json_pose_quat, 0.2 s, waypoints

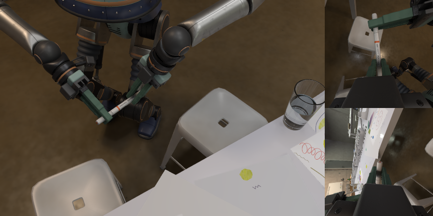R 478 262 95, 27 85 -46, -3 -47 -88, 12. L 383 294 91, 26 -43 -87, -35 -88 33, 12. Camera 856 593 823, -53 -23 -82, -41 91 0
{"right": {"position": [0.478, 0.262, 0.095], "rotation": [0.509, -0.850, 0.080, -0.108], "gripper": 0.012}, "left": {"position": [0.383, 0.294, 0.091], "rotation": [0.198, 0.954, -0.148, 0.167], "gripper": 0.012}}

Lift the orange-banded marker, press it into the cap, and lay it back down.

{"right": {"position": [0.474, 0.264, 0.095], "rotation": [0.513, -0.850, 0.073, -0.099], "gripper": 0.000}, "left": {"position": [0.386, 0.293, 0.091], "rotation": [0.201, 0.953, -0.148, 0.169], "gripper": 0.000}}
